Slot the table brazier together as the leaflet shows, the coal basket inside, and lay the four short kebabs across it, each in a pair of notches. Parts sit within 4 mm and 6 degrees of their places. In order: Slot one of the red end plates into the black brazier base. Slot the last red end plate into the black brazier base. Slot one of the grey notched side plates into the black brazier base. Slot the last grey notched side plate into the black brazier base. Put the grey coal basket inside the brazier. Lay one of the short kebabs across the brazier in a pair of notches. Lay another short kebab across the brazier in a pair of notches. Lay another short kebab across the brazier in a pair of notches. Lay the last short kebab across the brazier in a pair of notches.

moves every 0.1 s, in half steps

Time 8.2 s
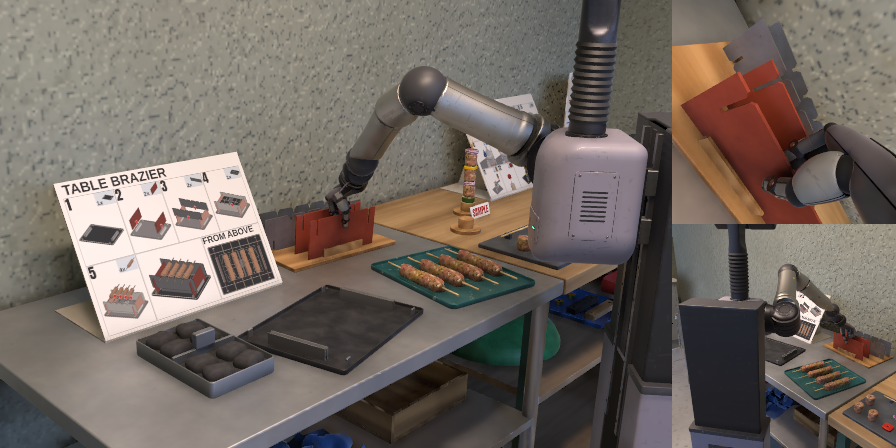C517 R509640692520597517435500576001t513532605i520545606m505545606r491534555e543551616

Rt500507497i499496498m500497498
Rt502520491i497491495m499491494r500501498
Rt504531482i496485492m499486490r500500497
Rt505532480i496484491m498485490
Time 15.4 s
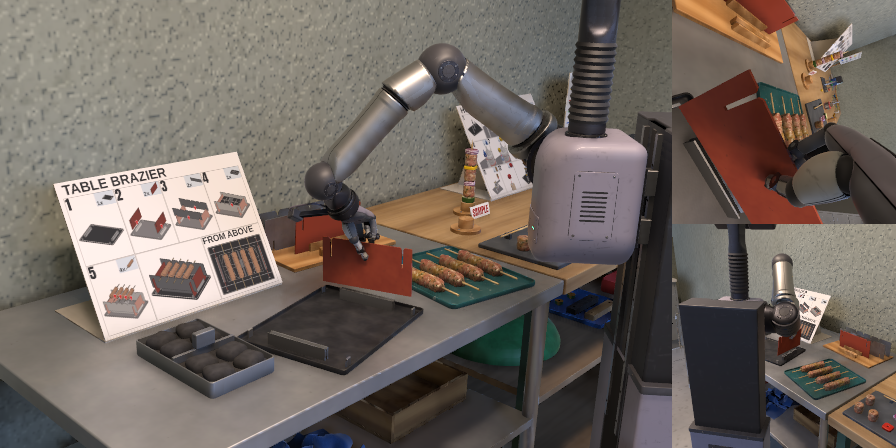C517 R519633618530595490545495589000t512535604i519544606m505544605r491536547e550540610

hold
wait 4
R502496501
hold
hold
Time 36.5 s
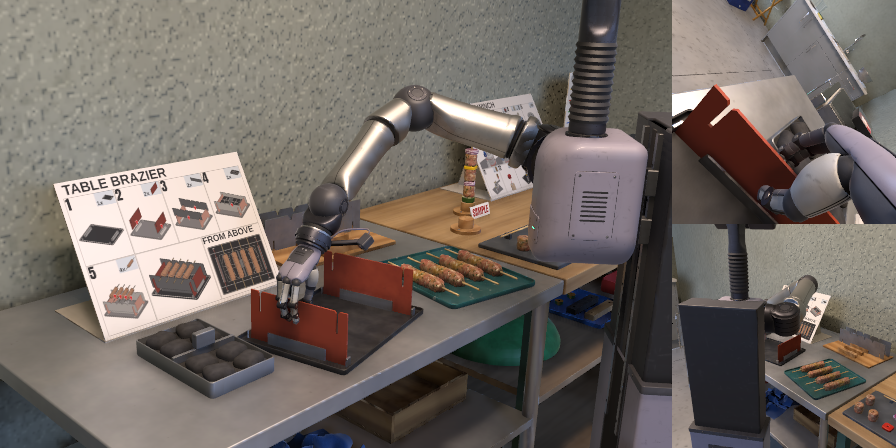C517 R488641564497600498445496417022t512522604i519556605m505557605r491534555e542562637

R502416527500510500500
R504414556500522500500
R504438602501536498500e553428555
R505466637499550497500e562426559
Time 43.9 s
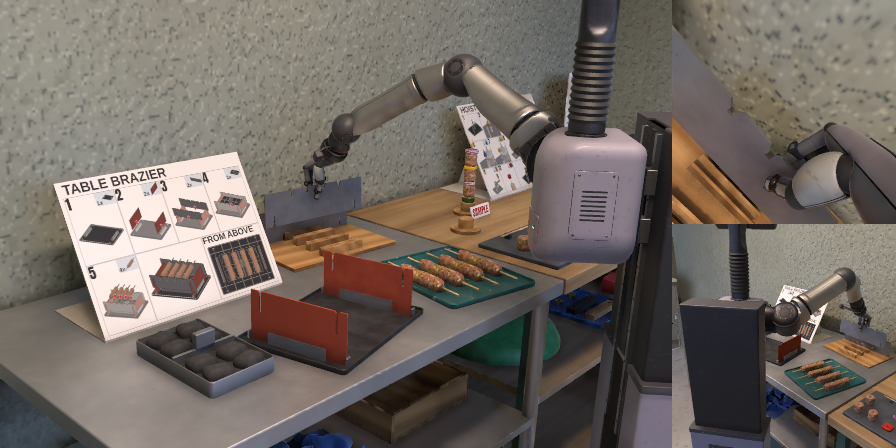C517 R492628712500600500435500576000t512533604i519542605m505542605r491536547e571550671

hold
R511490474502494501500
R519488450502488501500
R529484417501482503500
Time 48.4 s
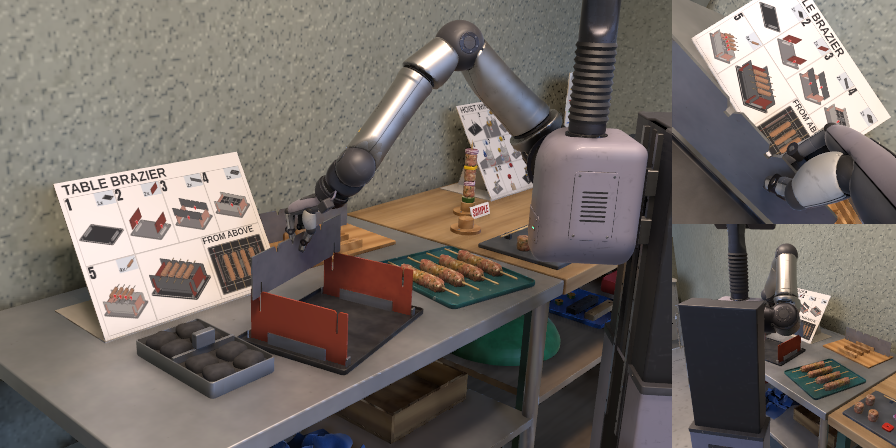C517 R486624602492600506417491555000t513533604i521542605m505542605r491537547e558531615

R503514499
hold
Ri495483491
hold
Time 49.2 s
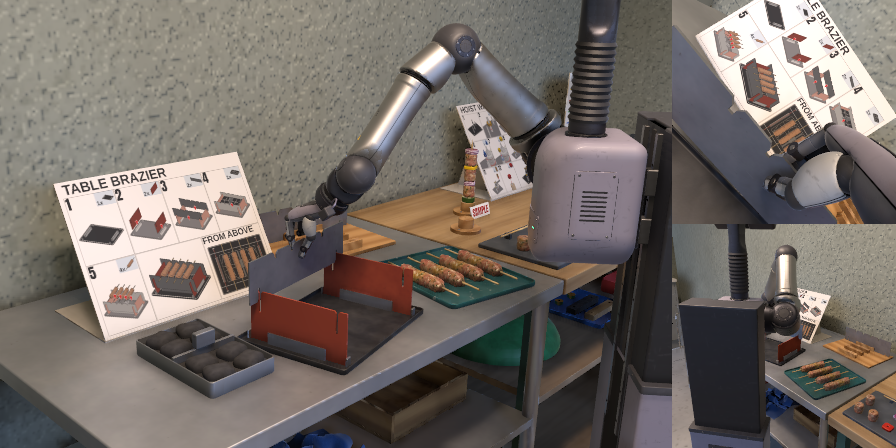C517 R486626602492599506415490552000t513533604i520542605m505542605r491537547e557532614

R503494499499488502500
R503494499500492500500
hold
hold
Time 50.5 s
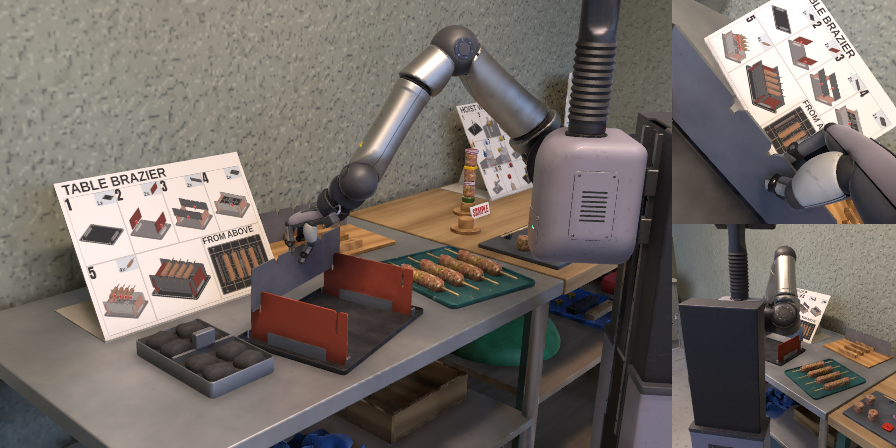C517 R486629602490599506413488549000t513533604i520542605m505542605r491537547e556532613

hold
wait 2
R503498499
R503502499499500502500
R501506498
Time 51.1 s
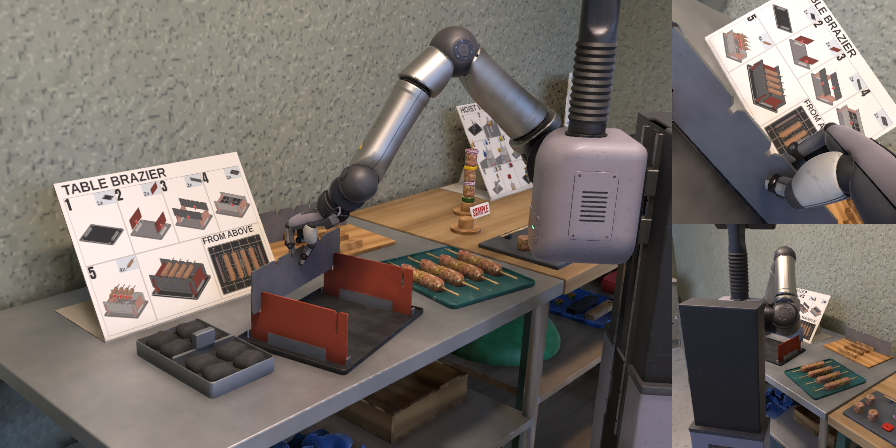C517 R486630602490599506413488549000t513533604i520542605m505542605r491537547e556533613

R503508499
R503508499
R503508499
R503508499
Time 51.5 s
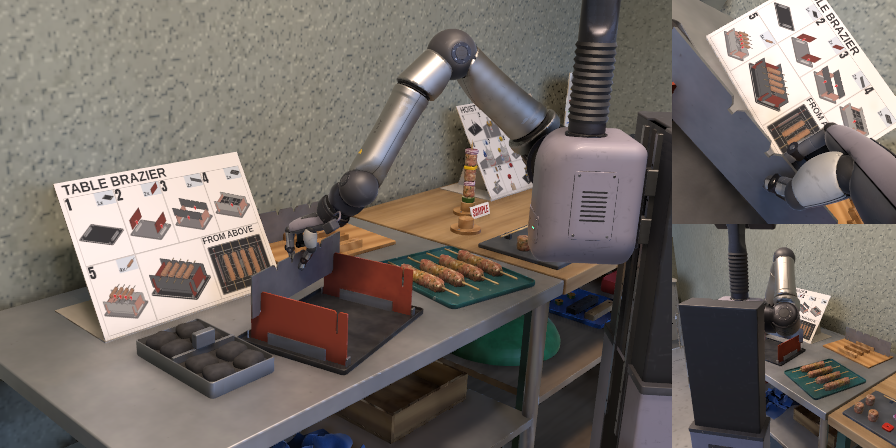C517 R486632602489599505414488549000t513533604i520542605m505542605r491537547e555534612

R503508499
R503508499
R503508499
R503508499
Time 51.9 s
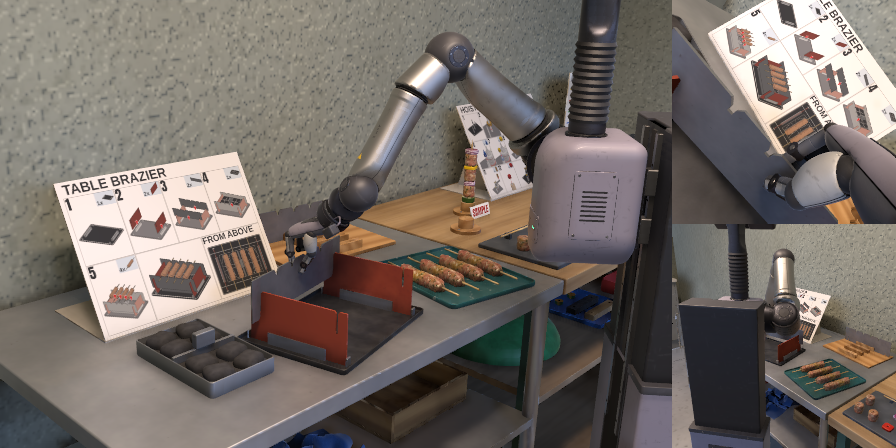C517 R486634602489599505414488549000t513533604i520542605m505542605r491537547e554535611

R503508499
R503508499
R503508499t504530484
R503508499
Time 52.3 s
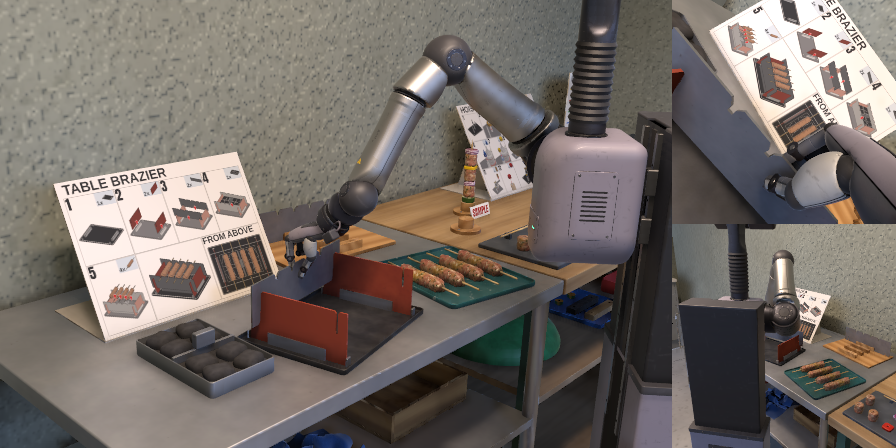C517 R486637602489599505414488549000t513533604i520542605m505542605r491537547e553537611

R503508499
R503506497
hold
hold
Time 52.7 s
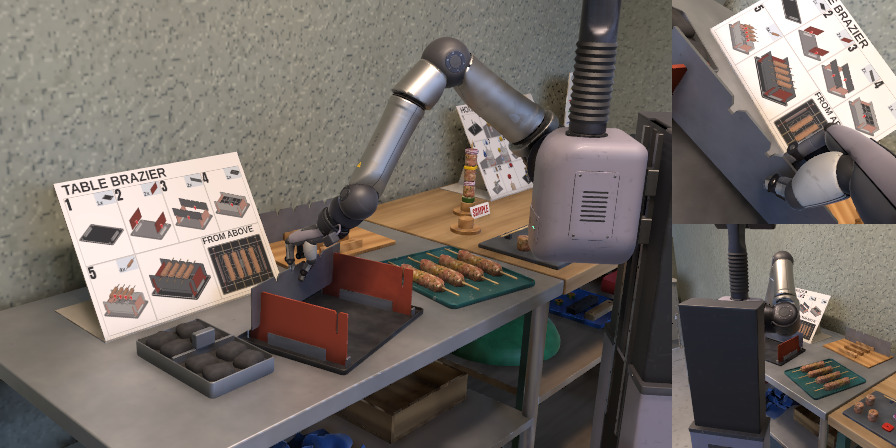C517 R486638602489599505414488549000t513532604i520542605m505542605r491537547e552538610

R501502498498500499500
R501496498500500500500
hold
hold
hold
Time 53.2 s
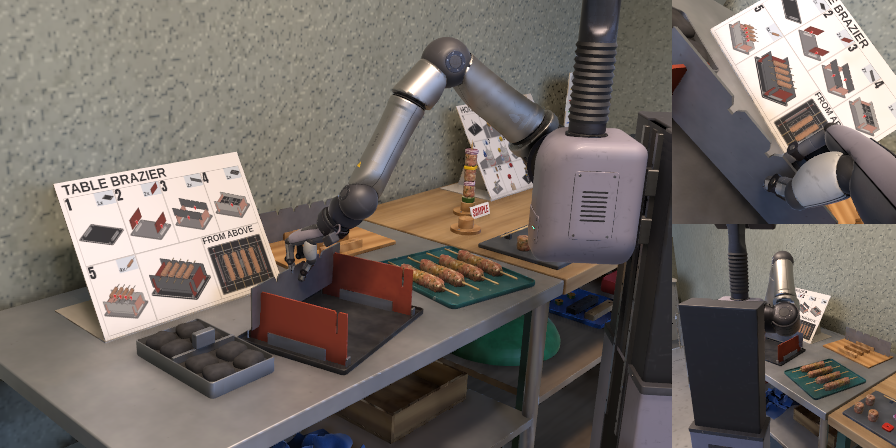C517 R486638602489599505414488549000t513532604i520542605m505542605r491537547e552538610

hold
hold
R503500499t502522490i496488495m499489493
Rt500507498i499496499m500497498
R503498499t500499500i500501500m500501500
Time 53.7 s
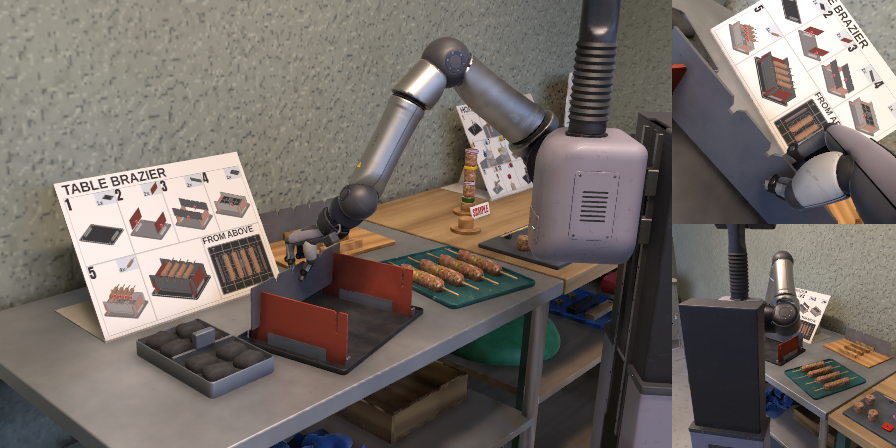C517 R486638602489599505414488549000t513532604i520542606m505542605r491537547e552538610

Rt500498500i500502500m500502500
R501500498498500499500t500497500i500503500m500503500
Rt500496500i500505500m500505500
Rt500489500i500515499m500512501r500499504
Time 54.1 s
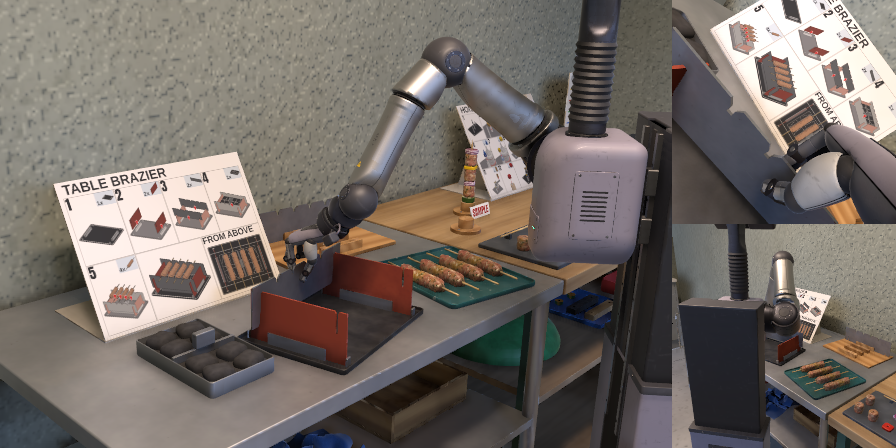C517 R486638602489599505414488549003t513528604i520543606m505545605r491537547e552537611

Rt500492500i500516498m500511500
Rt500496500i500513498m500508500r500499504
Ri500505499r500499504
Ri500500501r500499504
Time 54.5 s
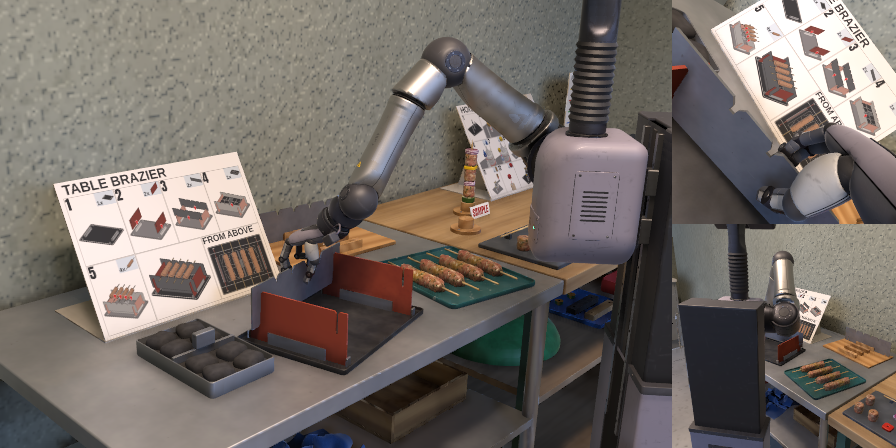C517 R486638602489599505414488549023t513521604i520558604m505556605r491535551e552538611

Rr500499504
hold
hold
R503468499
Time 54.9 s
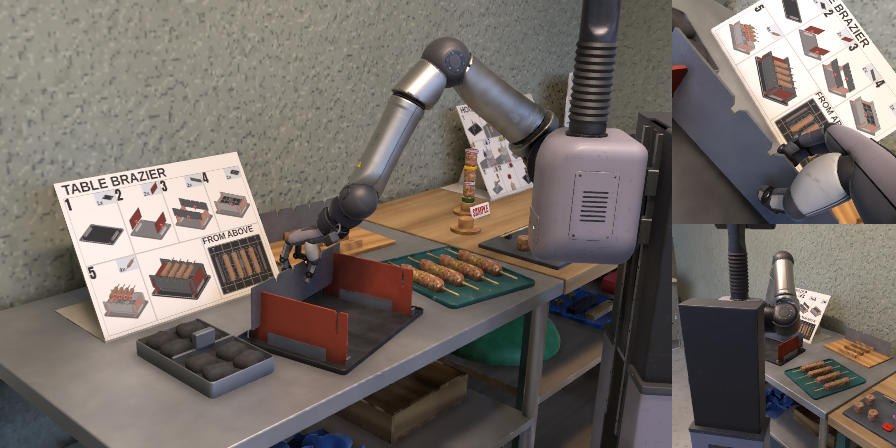C517 R486638602489599505414488549022t513522604i520557605m505556605r492534555e552538611

R501438503
R500414526500502500500
R500414556501504498500
R498440601499508497500e532464572
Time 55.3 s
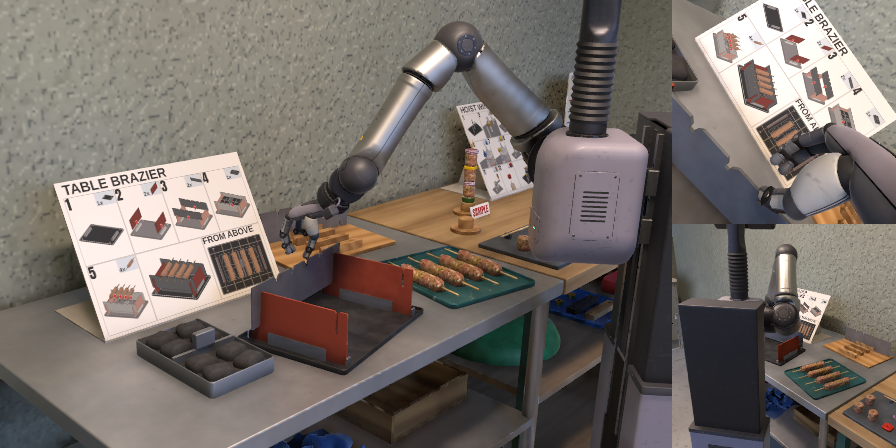C517 R486625607490599505414489550022t513522604i520557605m505556605r492534555e557531615

R498472638497512497500e520482585
R496494663497514497500e513496592
R496504672497514497500e509506591
R497506675498514495500e510512589
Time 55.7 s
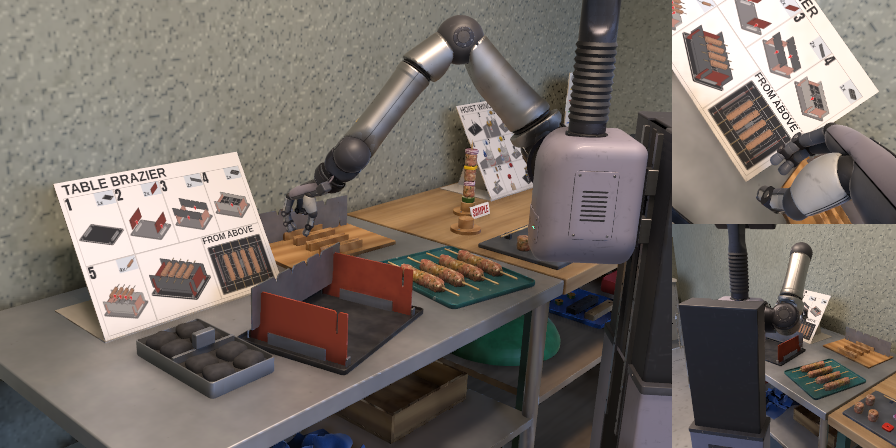C517 R485623630492600504417491556022t513522604i520557605m505556605r492534555e561529629

R498508673500514496500e509518586
R498508673500516496500e509526586
R498508673499516497500e510532589
R495508674497516497500e513542592
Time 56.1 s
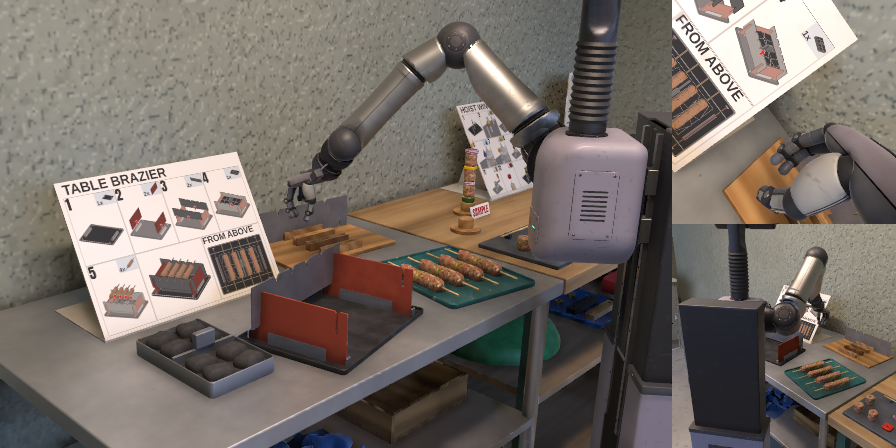C517 R485625662495600503423494563022t513522604i520557605m505556605r492534555e562533644

R497506675497514497500e515550593
R495506674497514497500e518562595
R496506672500514496500e517572592
R496506672500514496500e513584586
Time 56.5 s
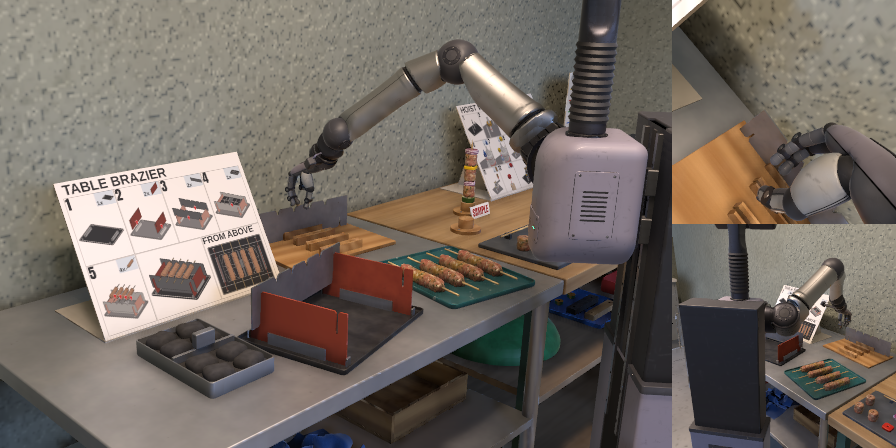C517 R484627691498600501428497570022t513522604i520557605m505556605r492534555e565542660

R497506670500514496500e507594575
R500510659499514497500e497598558
R500512637499512497500
R503520595
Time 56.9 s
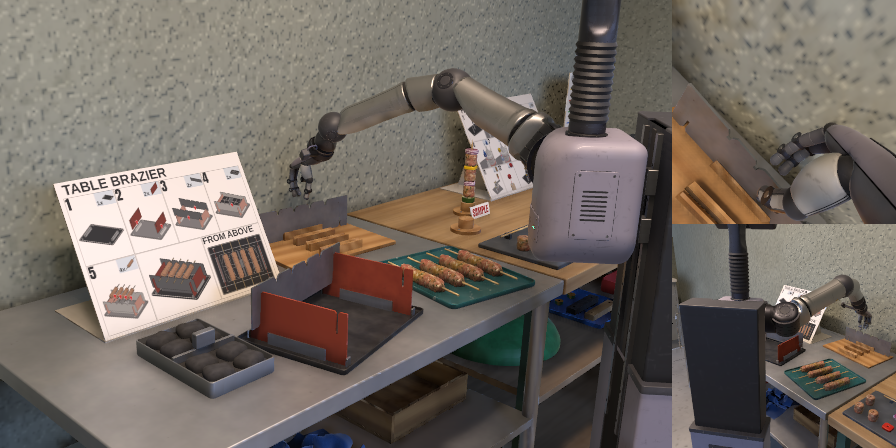C517 R484629717500600500434500575022t513522604i520557605m505556605r492534555e565558670

R502522551
R502518520502502501500
hold
hold
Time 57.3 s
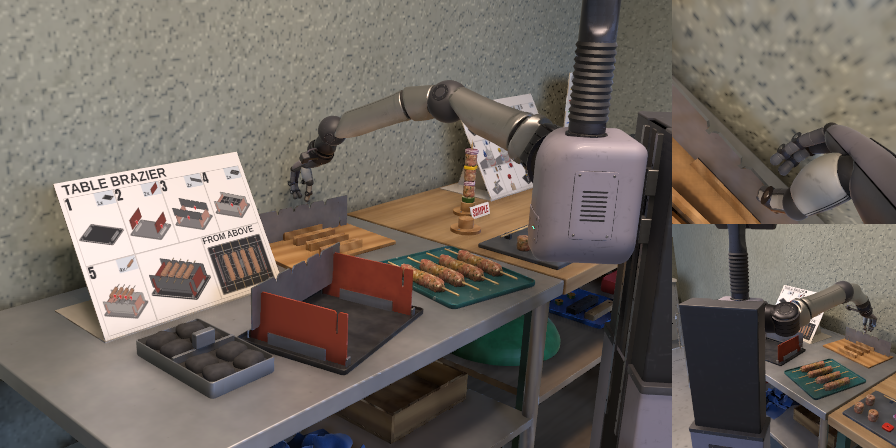C517 R484632721500600500435500576022t513522604i520557605m505556605r492534555e564564671

hold
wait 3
R500496496
hold
hold
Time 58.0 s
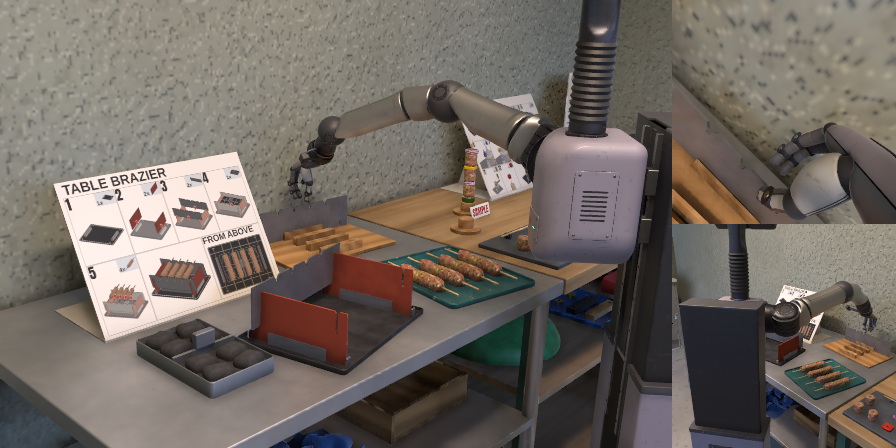C517 R484632721500600500435500576022t513522604i520557605m505556605r492534555e563564671

R502498496
hold
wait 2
R501512498
R501530498
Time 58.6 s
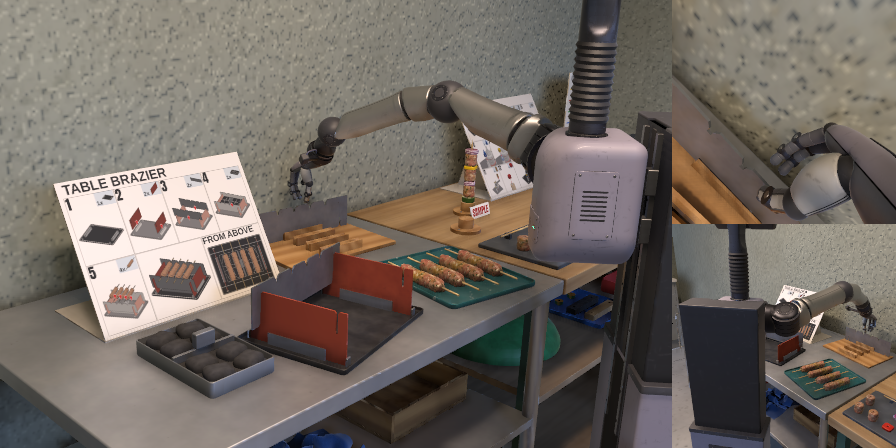C517 R484632721500600500435500576022t513522604i520557605m505556605r492534555e563564671

R501546498
R501552498
R501546498
R502536496t500504500i500495500m500496500
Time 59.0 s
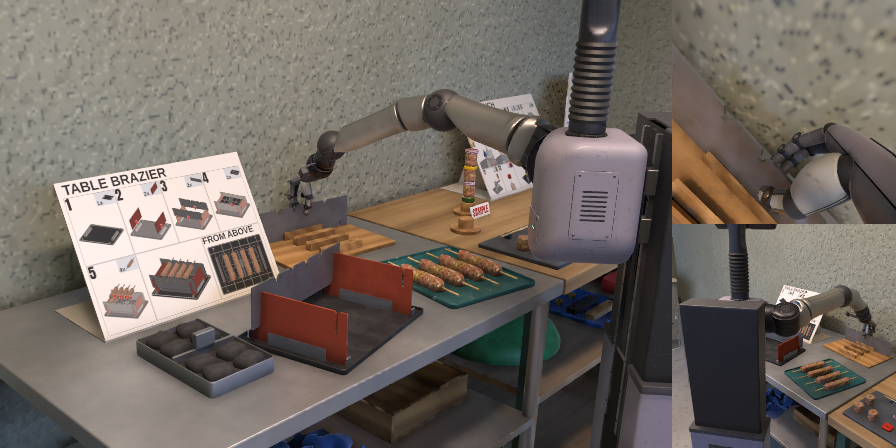C517 R484641721500600500435500576022t513522604i520557605m505556605r492534555e561569671

R503522497t500505500
R503512497t500505500i500494500m500495500
Rt500505500i500494500m500495500
R501500498t500504500i500494500m500495500
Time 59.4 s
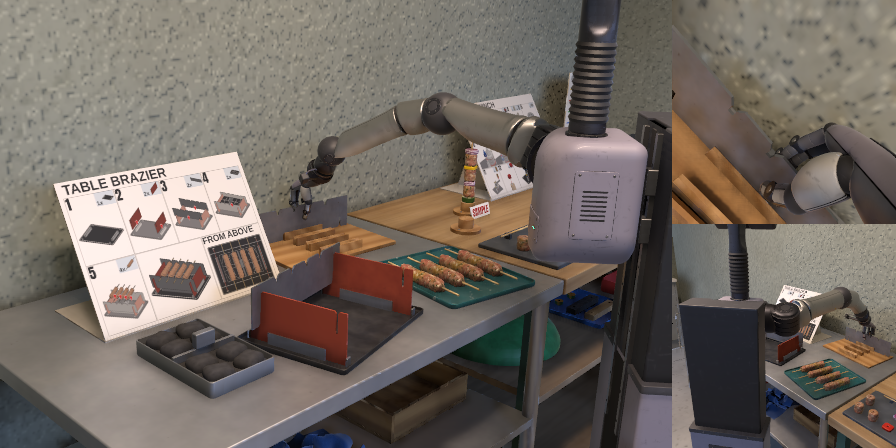C517 R484644721500600500435500576009t513528605i520549606m505550605r492534555e561571670

Rt500504500i500494500m500495500
Rt500505500i500494500m500495500
Rt500505500i500495500m500495500
Rt500505500m500495500
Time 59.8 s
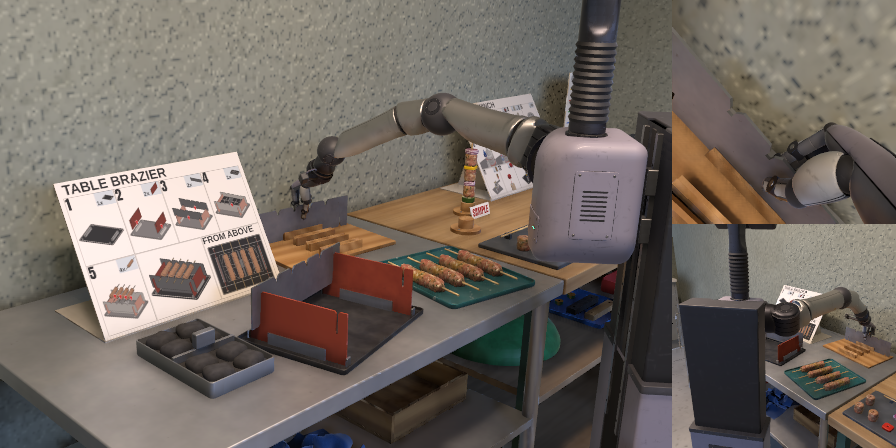C517 R484644721500600500435500576001t513531605i521544606m505545606r492534555e560571670

Rt500507498i499495498m500498499
Rt502520491i497489495m499493495r500500498
Rt504531482i495484492m499487491
Rt505532481i494483491m499486491r500500498
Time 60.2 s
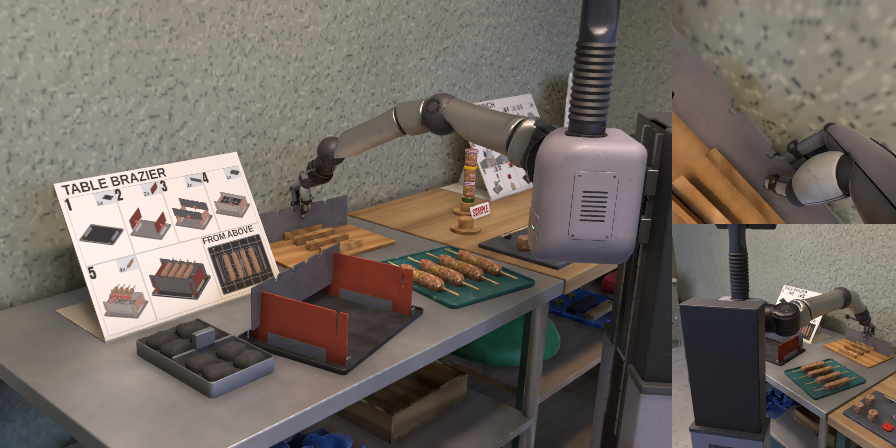C517 R483644721500600500435500576000t513534604i521543606m504544604r492534554e560571670

Rt504532481i494481491m499485491r500500498
Rr500500498
Rr500500498
Ri494481490r500500498
R503496497
Rr500500498
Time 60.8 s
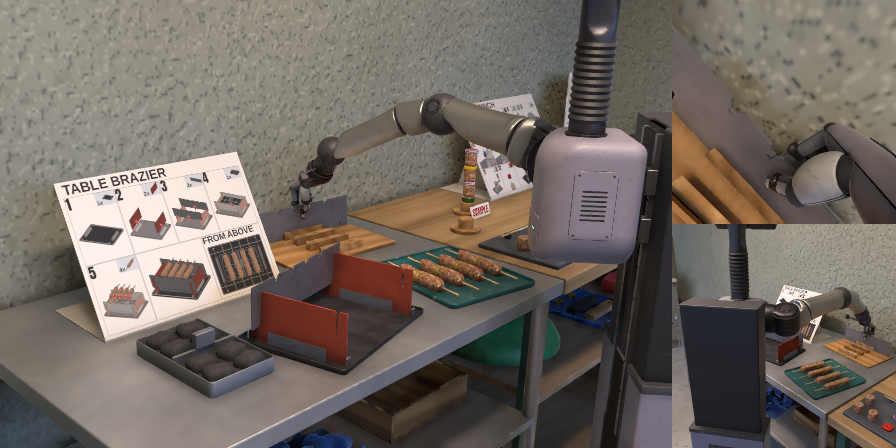C517 R483644721500600500435500576000t513534604i520543606m505543604r492534551e560571670

hold
hold
R503472497r500501498
R503448497
R503426497
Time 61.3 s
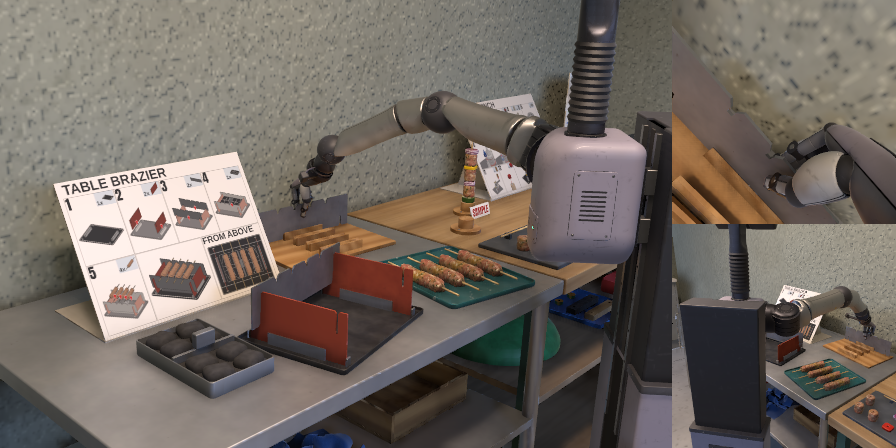C517 R484642721500600500435500576000t513534604i521543606m506543605r492535548e561569671

R504414495
R504426495t505532481r500501499
R502442496
R501466498
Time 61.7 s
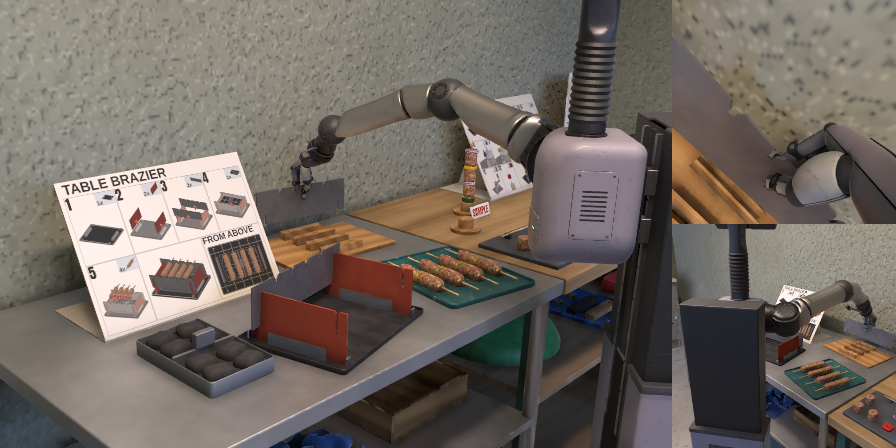C517 R484630721500600500435500576000t512534604i521542606m506544605r492536547e564563671

R501480498
hold
hold
hold
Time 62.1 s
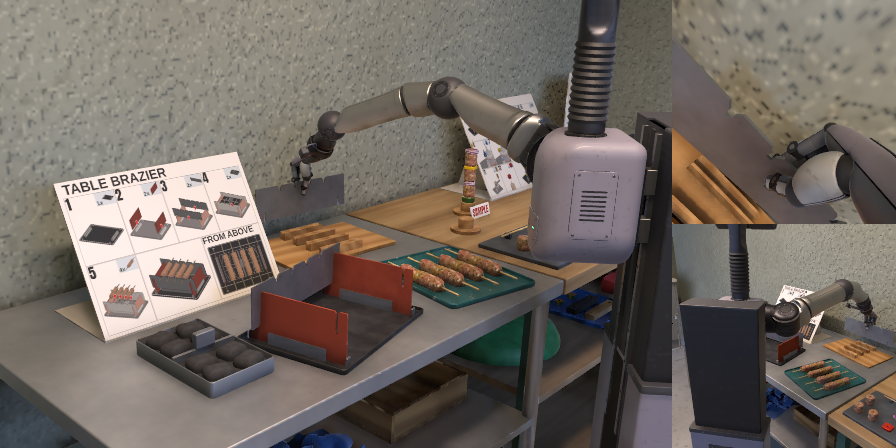C517 R484629721500600500435500576000t512534604i521542606m506544605r492536547e564562671

R513488475e517480507
R523482451500498500500e531452504
R536474420502496501500e540422498
R547468400502494501500
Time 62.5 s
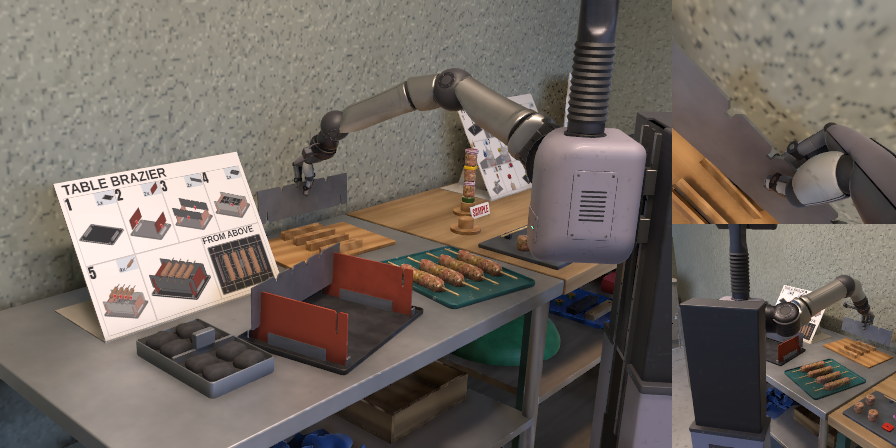C517 R486627716500600500434500575000t512534604i521542606m506544605r492536547e567556671

R555466386502494501500
R560466380502494501500
R562466376e537406448
R563464377500496500500
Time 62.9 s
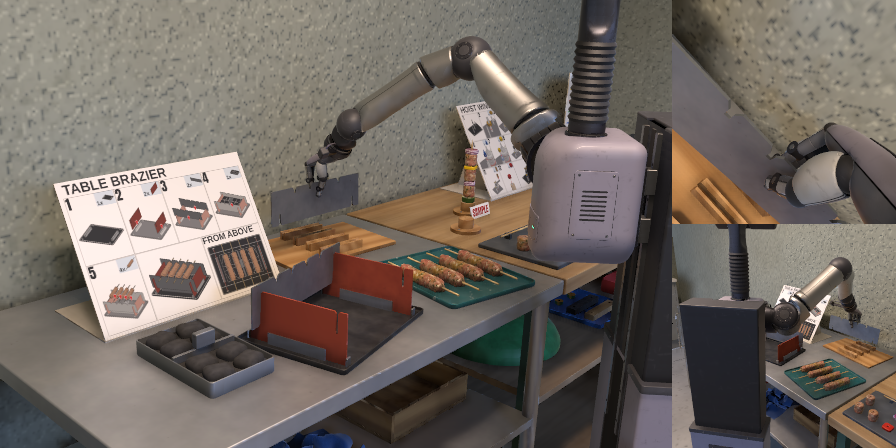C517 R494623697499600502431498573000t512534604i521542606m506544605r492536547e574539664

R563464377500494500500
R562466376503494499500e537430440
R560466374503494499500e537438440
R557468372503494499500e536446441
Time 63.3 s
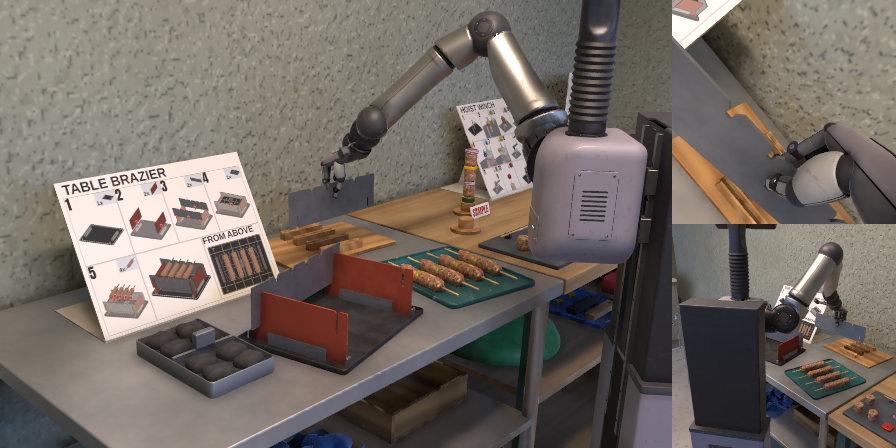C517 R503618679498600502429497571000t512534604i521542606m506544605r492536547e580526654

R553472370502494501500e533454442
R549476369502494501500t507531481e527460442
R544480367502494501500e521468441
R538484366
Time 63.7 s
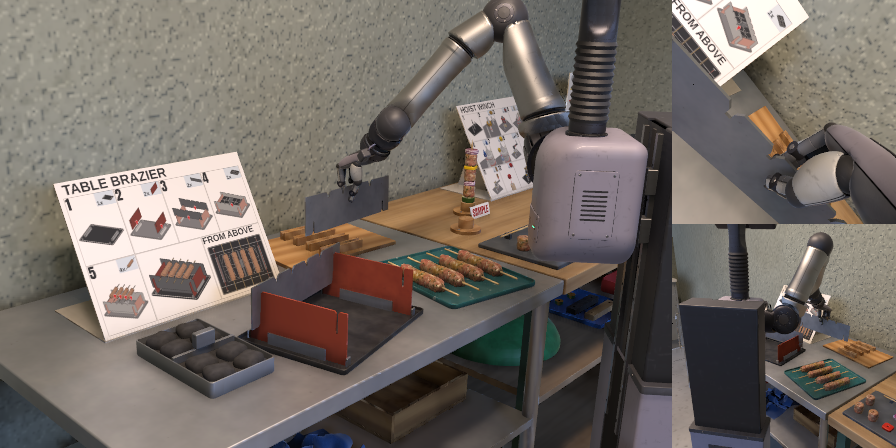C517 R512614656497600504427496568000t513534604i521542606m506544605r492536547e585519645

R530490363503494499500
R525496361503494499500
R520500361502494501500e483488432
R518502360500494500500e481496433
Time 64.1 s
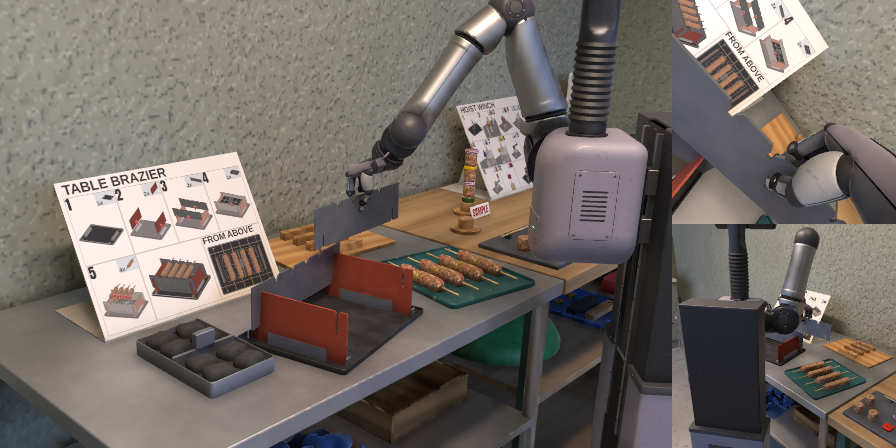C517 R516613633497600505425495566000t513534604i521542606m506544605r492536547e584516633

R516504361500494500500e477498431
R516504361500494500500e478502425
R517504359502492501500e478506425
R517504359e471514440
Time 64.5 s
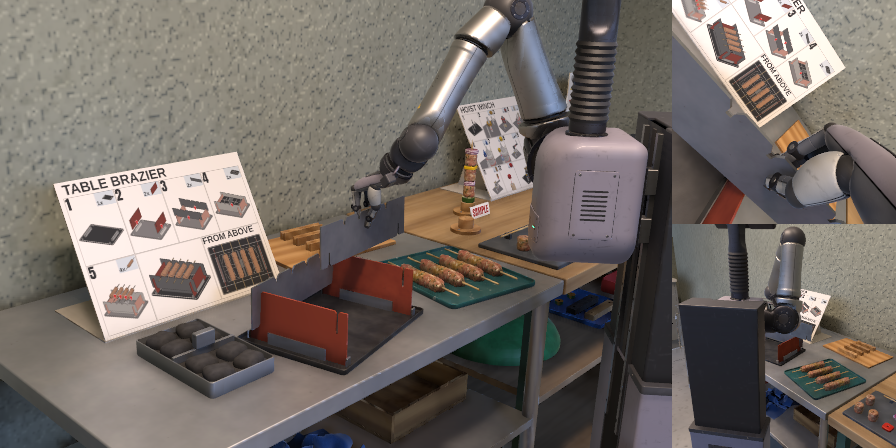C517 R518614611497600506423494563000t513534604i521542606m506544605r492536547e580515620

R516504361500494500500e465520450
R515504367500494500500e466522448
R513506384500494500500e467522451
R510508404m498484490e463524465
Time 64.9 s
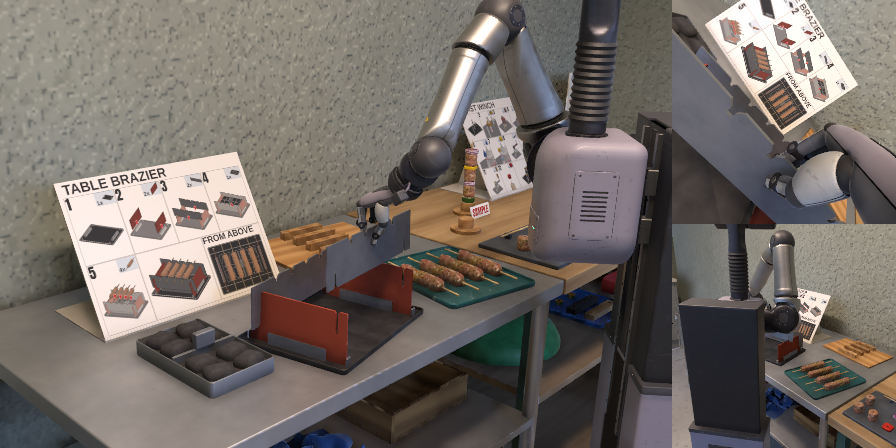C517 R520616589496600507421493561000t513534604i521542606m506544605r492536547e574519611

R508512436500496500500e466522479
R506516466e473518486
R504512486e486510492
Re495506496
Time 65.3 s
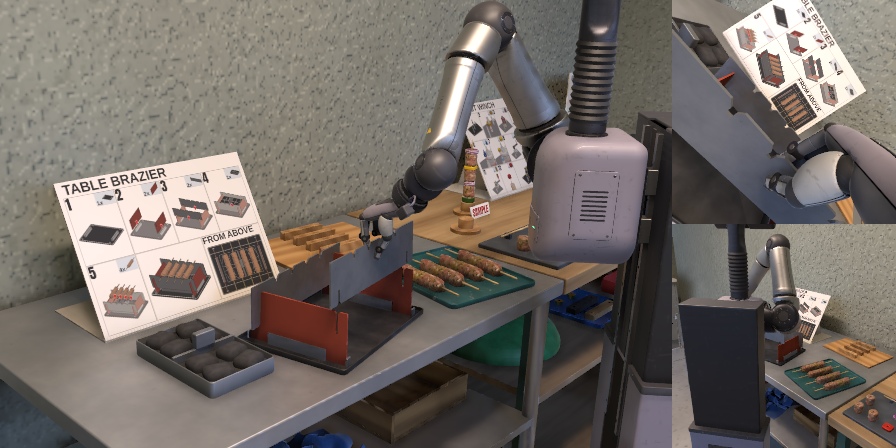C517 R521619581496600507420493559000t513534604i521542606m505544605r492536547e570522608

hold
hold
hold
hold
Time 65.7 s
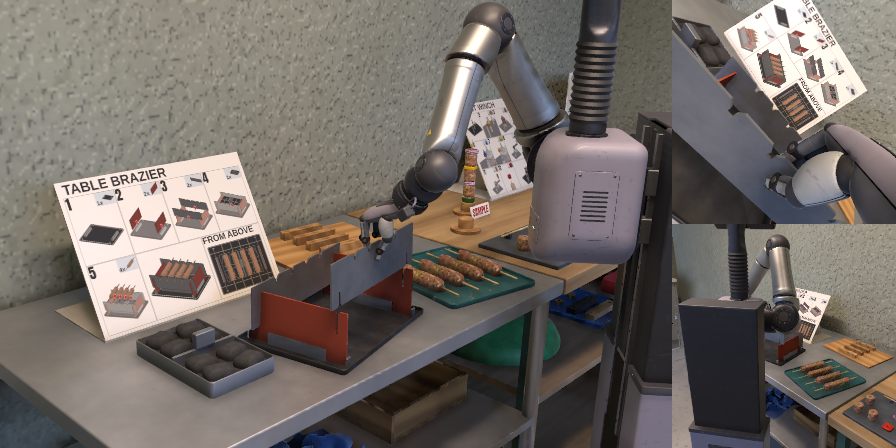C517 R521619581496600507420493559000t513534604i521542606m505544605r492536547e570522608

hold
R500498500
R499498502
hold
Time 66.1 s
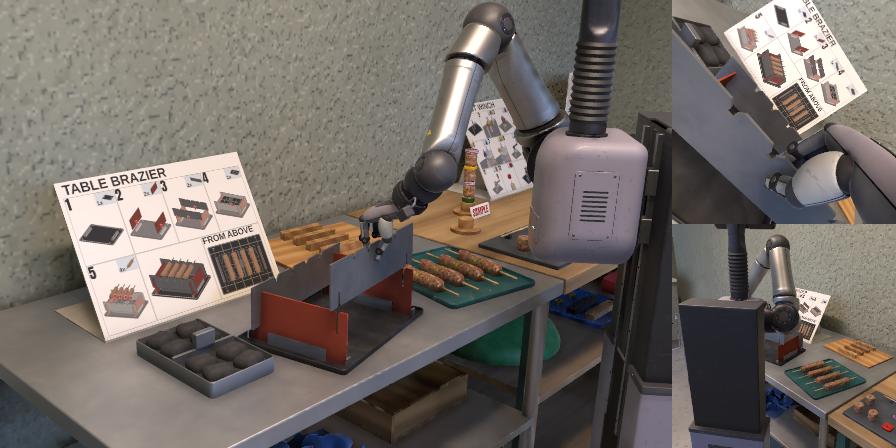C517 R521619581496600507420493559000t513534604i521542606m505544605r492536547e569522608

hold
hold
hold
R503502499505500504500e495504491
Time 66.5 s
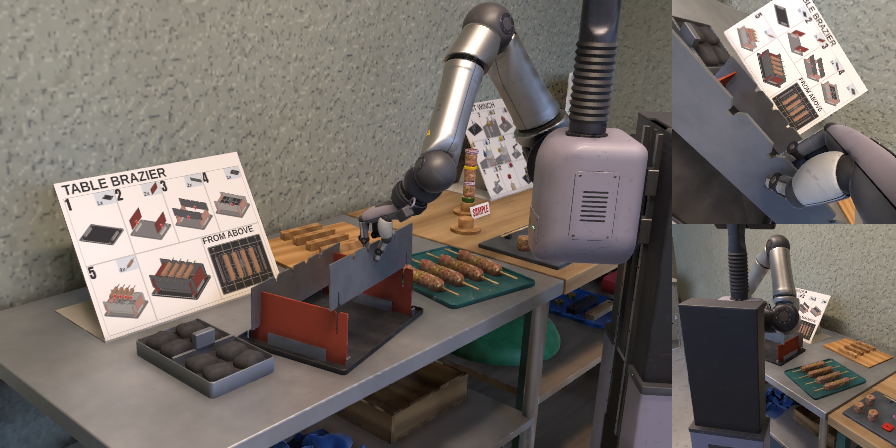C517 R521619581496600507420493559000t513534604i521542606m505544605r492536547e569522608

R503508499508500508500e489510485
R503518499e482516486
R503526499e476520490
R503526499e478520491
